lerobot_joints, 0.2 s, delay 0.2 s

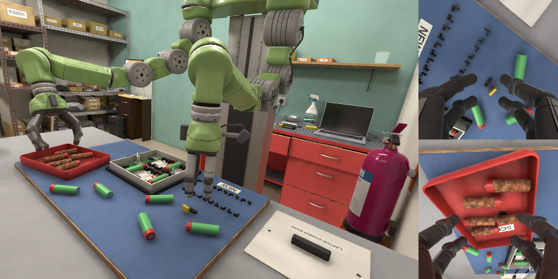R joints 14 39 17 43 158 131 -56, 641 -232 81, 0 42 -91, -100 1 0, 83, tips 18 -48 146, 18 50 147, -18 40 146, -18 -40 146. L joints 5 -1 62 48 54 -140 -99, 542 239 82, 0 0 -100, 85 53 0, 31, tips 19 24 147, 18 -24 147, -18 -24 146, -18 24 146. Torso joints 704. Base. Camera 878 488 314, -78 -55 -28, -59 80 9
{"right_j1.pos": 14.2, "right_j2.pos": 39.3, "right_j3.pos": 17.3, "right_j4.pos": 42.6, "right_j5.pos": 157.5, "right_j6.pos": 130.9, "right_j7.pos": -56.3, "right_grip.pos": 66, "right_thumb_x.pos": 18.3, "right_thumb_y.pos": -48.4, "right_thumb_z.pos": 146.4, "right_index_x.pos": 18.4, "right_index_y.pos": 50.5, "right_index_z.pos": 146.6, "right_middle_x.pos": -18.4, "right_middle_y.pos": 40.3, "right_middle_z.pos": 146.2, "right_ring_x.pos": -18.4, "right_ring_y.pos": -40.4, "right_ring_z.pos": 146.2, "left_j1.pos": 5.2, "left_j2.pos": -1.2, "left_j3.pos": 62.0, "left_j4.pos": 47.9, "left_j5.pos": 53.5, "left_j6.pos": -139.5, "left_j7.pos": -99.4, "left_grip.pos": 25, "left_thumb_x.pos": 18.7, "left_thumb_y.pos": 23.5, "left_thumb_z.pos": 146.7, "left_index_x.pos": 18.4, "left_index_y.pos": -23.6, "left_index_z.pos": 146.6, "left_middle_x.pos": -18.4, "left_middle_y.pos": -23.8, "left_middle_z.pos": 146.3, "left_ring_x.pos": -18.4, "left_ring_y.pos": 23.7, "left_ring_z.pos": 146.1, "t1.pos": 704.0, "forward.pos": 0.0, "left.pos": 0.0, "turn_left.pos": 0.0}

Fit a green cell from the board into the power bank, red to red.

{"right_j1.pos": 14.9, "right_j2.pos": 10.6, "right_j3.pos": 37.8, "right_j4.pos": 65.8, "right_j5.pos": 141.4, "right_j6.pos": 148.6, "right_j7.pos": -52.9, "right_grip.pos": 61, "right_thumb_x.pos": 18.3, "right_thumb_y.pos": -46.5, "right_thumb_z.pos": 146.4, "right_index_x.pos": 18.4, "right_index_y.pos": 47.3, "right_index_z.pos": 146.6, "right_middle_x.pos": -18.4, "right_middle_y.pos": 46.1, "right_middle_z.pos": 146.6, "right_ring_x.pos": -18.4, "right_ring_y.pos": -45.7, "right_ring_z.pos": 146.6, "left_j1.pos": -3.5, "left_j2.pos": 5.7, "left_j3.pos": 58.4, "left_j4.pos": 40.7, "left_j5.pos": 48.4, "left_j6.pos": -132.3, "left_j7.pos": -83.0, "left_grip.pos": 25, "left_thumb_x.pos": 18.7, "left_thumb_y.pos": 23.2, "left_thumb_z.pos": 146.3, "left_index_x.pos": 18.4, "left_index_y.pos": -23.7, "left_index_z.pos": 146.5, "left_middle_x.pos": -18.4, "left_middle_y.pos": -23.5, "left_middle_z.pos": 146.1, "left_ring_x.pos": -18.4, "left_ring_y.pos": 23.3, "left_ring_z.pos": 146.0, "t1.pos": 704.0, "forward.pos": 0.1, "left.pos": 0.1, "turn_left.pos": 0.0}
